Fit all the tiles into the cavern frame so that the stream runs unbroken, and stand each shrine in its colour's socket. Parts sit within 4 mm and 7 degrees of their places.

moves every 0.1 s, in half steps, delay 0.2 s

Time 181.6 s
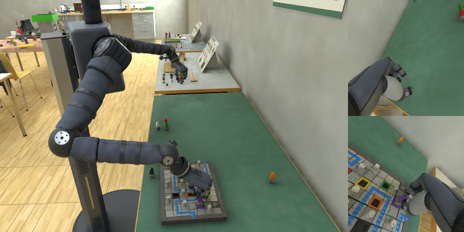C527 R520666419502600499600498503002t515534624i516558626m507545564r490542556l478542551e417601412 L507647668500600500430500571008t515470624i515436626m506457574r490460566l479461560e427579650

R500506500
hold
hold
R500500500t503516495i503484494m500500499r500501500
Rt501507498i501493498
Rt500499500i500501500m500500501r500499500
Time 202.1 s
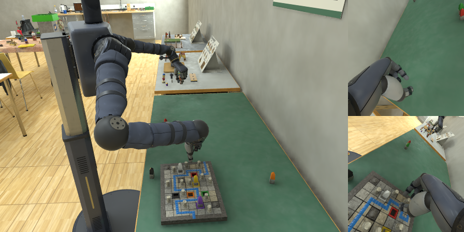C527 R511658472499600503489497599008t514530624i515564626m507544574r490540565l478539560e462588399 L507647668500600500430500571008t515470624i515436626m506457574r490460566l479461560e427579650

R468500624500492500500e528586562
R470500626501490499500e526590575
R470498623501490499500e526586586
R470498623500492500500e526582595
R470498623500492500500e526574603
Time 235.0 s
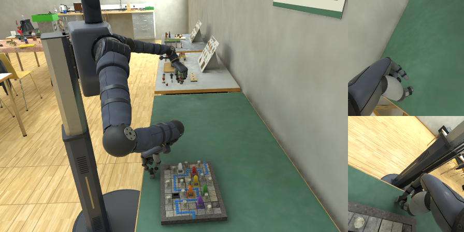C527 R472671464500600501401500513001t515535624i516559625m506544571r490540563l479539557e460595402 L507647668500600500430500571008t515470624i515436626m506457574r490460566l479461560e427579650

R513452482499522501500i502484494m500500497r500500497l500500498e499452473
R521436470500536500500e492422460
R529442461500550500500m500500497r500501497l500501498e476418462
R536456456500558500500e438458477
R541474451500564500500m500500497r500501498l500501498e397518501
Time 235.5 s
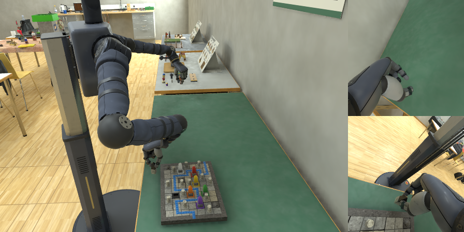C527 R477659458500600500408500538001t515535624i516559625m506544567r490540559l479540554e458580395 L507647668500600500430500571008t515470624i515436626m506457574r490460566l479461560e427579650

R541490442500568500500e381560525
R541500439500570500500e397568538
R541502442500570500500m500501499r499501499l500501499e426548533
R541502445500568500500
R540504447500566500500
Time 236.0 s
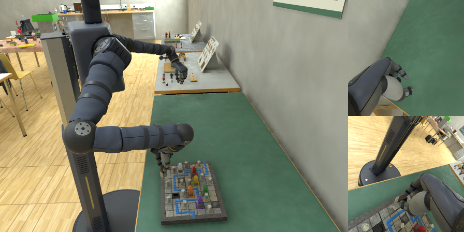C527 R488655443500600501448499586002t515535624i516559625m506544564r490541557l478541552e433590400 L507647668500600500430500571008t515470624i515436626m506457574r490460566l479461560e427579650

R536518454500558500500r500502499
R529536463499548499500
R519538476499532499500
R510532487499516499500
R503522494
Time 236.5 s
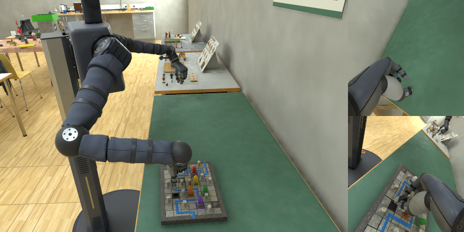C527 R497661432500600502495498600002t515535624i516559625m506545563r490543556l478542551e426596405 L507647668500600500430500571008t515470624i515436626m506457574r490460566l479461560e427579650

R501514499
R500508500
hold
hold
R499500501
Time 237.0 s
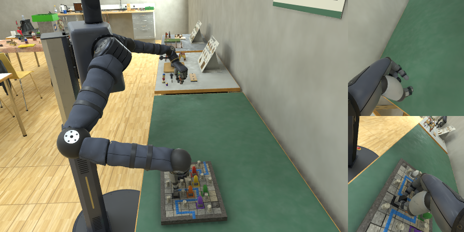C527 R498665431501600501497499600002t515535624i516559625m506545563r490543556l478542551e426598406 L507647668500600500430500571008t515470624i515436626m506457574r490460566l479461560e427579650

R499502501
R499504501501500499500
R500506503
R499508501
R500510500
R500510500
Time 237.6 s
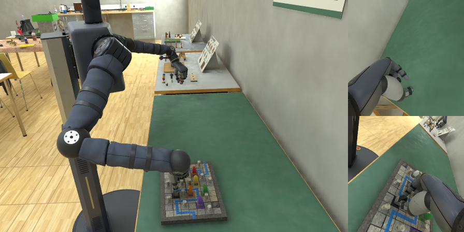C527 R497666432501600502497498600002t515535624i516559625m506545563r490543556l478542551e426598406 L507647668500600500430500571008t515470624i515436626m506457574r490460566l479461560e427579650

R500500500
hold
hold
hold
hold
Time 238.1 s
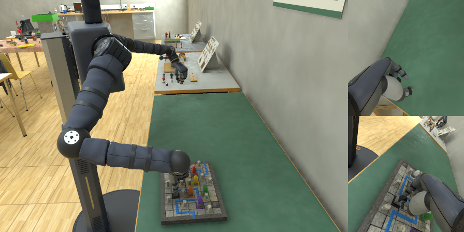C527 R498666432501600502497498600002t515535624i516559625m506545563r490543556l478542551e426598406 L507647668500600500430500571008t515470624i515436626m506457574r490460566l479461560e427579650

hold
R500498500
R500496500
R500496500
R500494500
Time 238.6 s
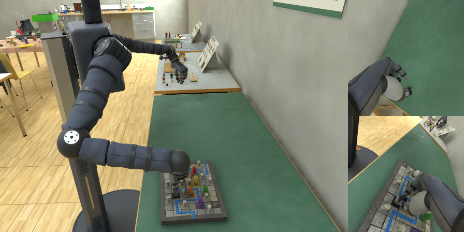C527 R498666432501600502497498600002t515535624i516559625m506545563r490543556l478542551e426598406 L507647668500600500430500571008t515470624i515436626m506457574r490460566l479461560e427579650

hold
hold
hold
R500500497
R501500496501500501500
R501502496500498503500
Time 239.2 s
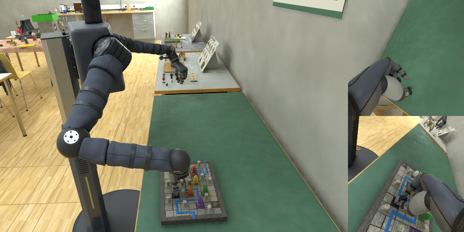C527 R498665432501600502497498600002t515535624i516559625m506545563r490543556l478542551e426598406 L507647668500600500430500571008t515470624i515436626m506457574r490460566l479461560e427579650

R501506499
R500510500500500500500
R500510500
R500508500
R500508500
